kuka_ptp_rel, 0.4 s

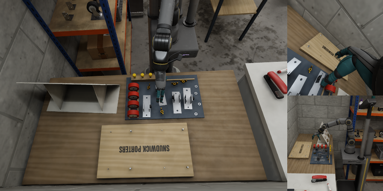R joints 0 5 -11 110 5 29 -6, 513 -70 227, 0 0 -100, 99 -14 0, 81, tips 13 -10 103, 18 89 104, 3 90 105. Torso joints 556. Base. Camera 860 -117 890, -44 -4 -90, 1 100 -5

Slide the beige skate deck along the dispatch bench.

PTP_REL {A1 0.15, A2 0.23, A3 -0.01, A4 -0.21, A5 0.33, A6 0.04, A7 -0.36}
SET_base({forward 10.8, left -20.2, turn_left -0.02})
